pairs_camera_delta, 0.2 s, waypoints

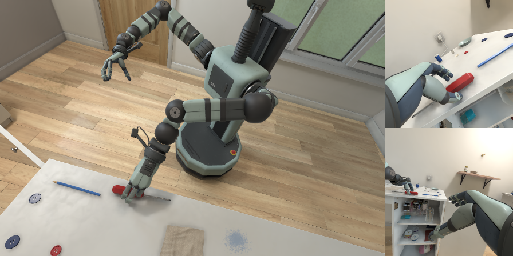R -302 -207 718, 26 96 7, -52 20 -83, 81, tips 13 -10 103, 18 89 104, 3 90 105, -11 90 102. L -185 183 515, -52 71 48, 8 -52 85, 40, tips 12 -13 105, 20 -66 106, 5 -66 105, -8 -34 56. Camera 1333, 17 -61 -78

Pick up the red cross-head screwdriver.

R: position x=+0 y=+0 z=+0 rotation rx=+0.0 ry=-0.1 rz=+0.1 | L: position x=+0 y=+0 z=+1 grip=+1 thumb thumb_x=+0 thumb_y=+1 thumb_z=+0 index index_x=+0 index_y=+0 index_z=+0 middle middle_x=+0 middle_y=+0 middle_z=+0 ring ring_x=+0 ring_y=+0 ring_z=+0
